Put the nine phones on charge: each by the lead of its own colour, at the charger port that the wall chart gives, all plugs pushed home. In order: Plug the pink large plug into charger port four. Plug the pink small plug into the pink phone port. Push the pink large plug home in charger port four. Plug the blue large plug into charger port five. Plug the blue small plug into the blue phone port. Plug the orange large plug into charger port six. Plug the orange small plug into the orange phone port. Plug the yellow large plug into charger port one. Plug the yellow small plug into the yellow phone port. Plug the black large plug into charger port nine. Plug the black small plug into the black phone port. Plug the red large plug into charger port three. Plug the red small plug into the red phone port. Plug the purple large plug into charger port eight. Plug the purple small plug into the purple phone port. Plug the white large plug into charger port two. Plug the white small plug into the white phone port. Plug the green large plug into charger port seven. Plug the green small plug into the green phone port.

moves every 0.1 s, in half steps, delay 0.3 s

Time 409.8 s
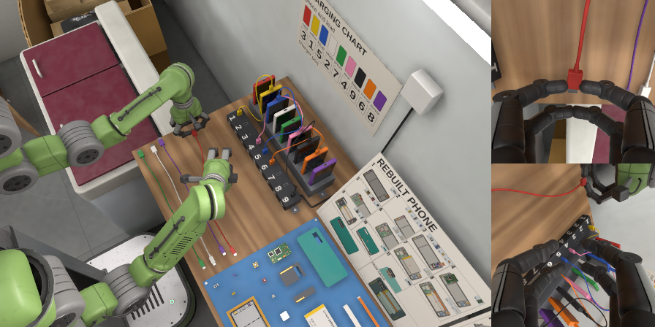C565 R478748370513569571488430570025t518476646i518517646m482516645r482484645e420744281 L455778411505599489413499450011t518514630i518486630m482494630r482506630e388727375

R492508529497496467500t500502500i500501500m500501500r500499500 L557476447455500474500
R496512525499498476500e496504501 L545480451461500475500e511506514
R500514520499498486500 L534484462470500480500
R503512510 L521490474480500487500
R501504504 Lt500494497i500511495r500491495
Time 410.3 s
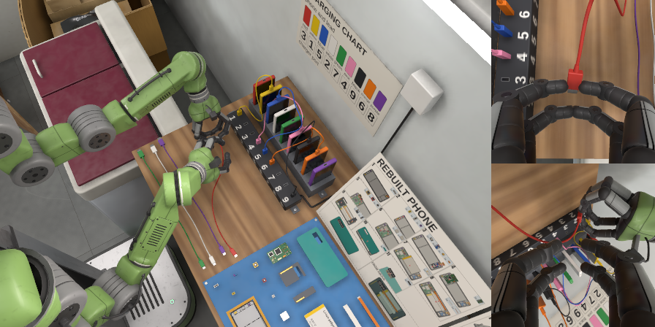C565 R476749378533563570462441571023t518480646i518519646m482519646r482481646e415748280 L473771398526584453413500451011t518513630i518486630m482494630r482506630e394723381

R499502498 Lt500496498i500507496m500506497r500494497
Lt500497499i500506497m500504498r500496498
hold
hold
hold
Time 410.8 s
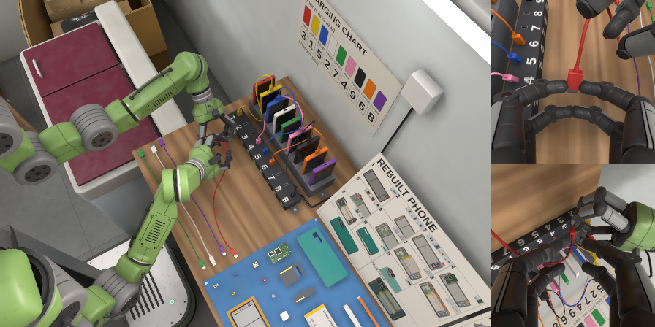C565 R476751380534563570460442571024t518480646i518520647m482520647r482480646e415748280 L476770394531578446413500451011t518514630i518486631m482494630r482506630e394724382

R500500497 L499500496
hold
hold
hold
R499506506502508496500
R498514514502516493500
